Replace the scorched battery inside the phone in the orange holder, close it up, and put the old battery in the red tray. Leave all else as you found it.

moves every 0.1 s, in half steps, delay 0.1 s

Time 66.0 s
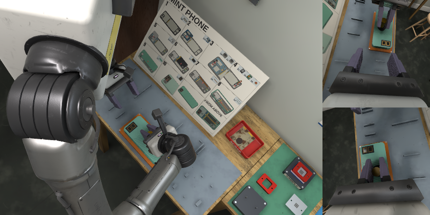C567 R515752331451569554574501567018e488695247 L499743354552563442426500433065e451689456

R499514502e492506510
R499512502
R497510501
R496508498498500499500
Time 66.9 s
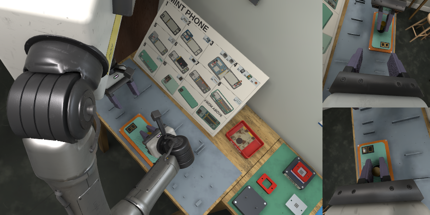C567 R514754331451569554574500567018e486695248 L499743354552563442426500433065e451689455

R490516497496500503500
R489516496
R488516493504500493500
R486514492513500484500
R484512491517500482500
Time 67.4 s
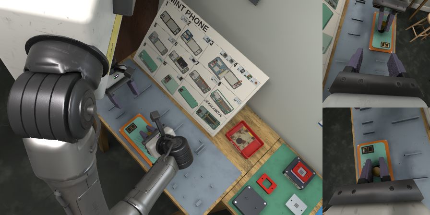C567 R514754331455569557574493566018e484695247 L499743354552563442426500433065e451689456

R484512491515500481500
R486512492516500479500
R488512493515498481500
R489512496510498490500
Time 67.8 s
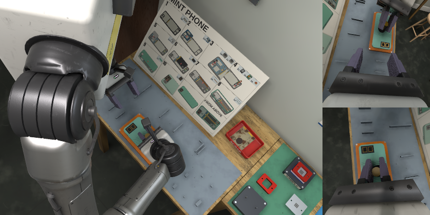C567 R513754330466567566572473564018e478693243 L499743354552563442426500433065e451689456

R492514498
hold
hold
R498504499
R500494500496502503500
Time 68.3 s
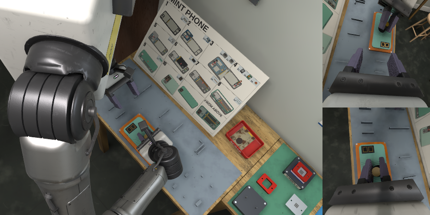C567 R513754330466566567571471564018e478693242 L499743354552563442426500433065e451689456

R502482501
R504476500
R516480500501506503500
R527486501499512506500
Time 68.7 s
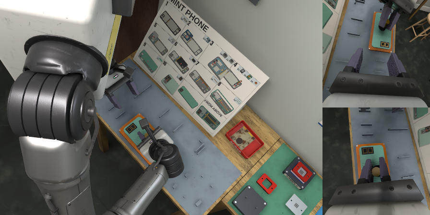C567 R514750330466566567572473564018e479692241 L499743354552563442426500433065e451689456

R536492501497520510500
R543496501494526511500
R550500500494528511500
R557500500493530512500
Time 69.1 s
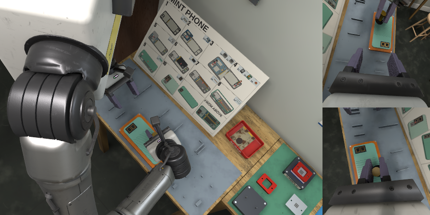C567 R522748330472566570583480552018e481693243 L499743354552563442426500433065e451689456

R563500502495532513500
R564500501495532513500
R560502499493532512500
R560504499493530512500
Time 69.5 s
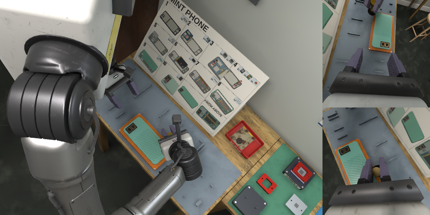C567 R536748330482567572595491531018e485694246 L499743354552563442426500433065e451689456

R555512500494526511500
R547522501495522509500e514512528
R532534499497514505500e510514528
R518544501
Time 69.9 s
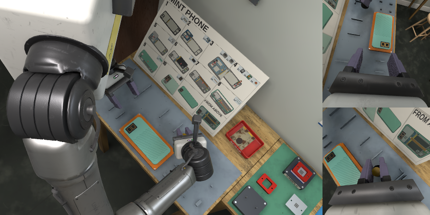C567 R547752330491569572599500513018e488697251 L499743354552563442426500433065e451689455

R510538499
R504526500
hold
R498504499
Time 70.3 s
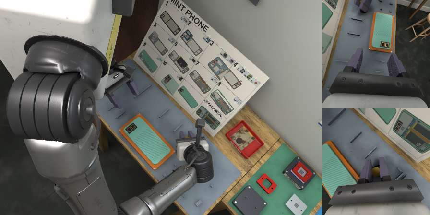C567 R549759330491569572599500512018e490698254 L499743354552563442426500433065e451689456

hold
hold
R500500500500500500540
R500500500500500500540
R500500500500500500540
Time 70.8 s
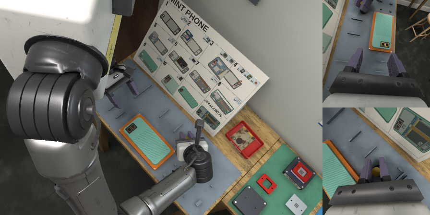C567 R549759330491569572599500512018e489698254 L499743354552563442426500433065e451689456

R500500500500500500540
R500500500500500500536
hold
hold
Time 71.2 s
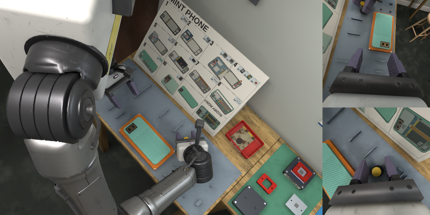C567 R549759330491569572599500512051e489698254 L499743354552563442426500433065e451689456

hold
R500498500
R500482500
R501464498
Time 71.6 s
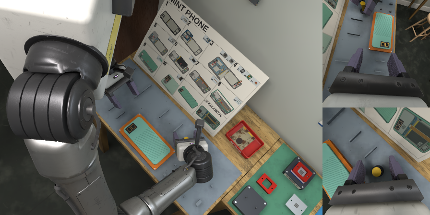C567 R548758330491569572599500512060e489698254 L499743354552563442426500433065e451689456

R503440490504500500500
R504424480508500502500
R503420470508500502500
R502426467511498501500
